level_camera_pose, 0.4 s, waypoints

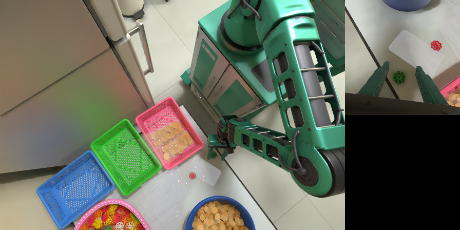R 229 1012 -30, -4 85 -53, -100 0 8, 63. Camera 1088, 0 98 19, 100 0 0
R557753242496585447400500508063

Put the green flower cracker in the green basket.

R558765244496585447400500507056
